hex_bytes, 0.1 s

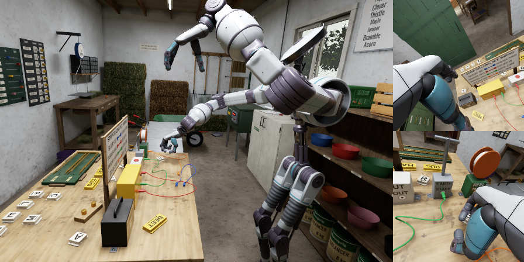R -164 556 1409, -9 97 -24, -86 5 51, 11, tips 24 36 133, 26 81 136, 9 54 93. L -47 -12 950, 0 100 0, 97 0 23, 119, tips 21 14 152, 30 -130 154, 6 -130 154. Base. Camera 643, 2 26 96, 100 -6 0

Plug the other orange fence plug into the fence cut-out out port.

85177F8178247DF71DE6E800800800800800800800800800800800800800800800000800800800800800800800800800800800800
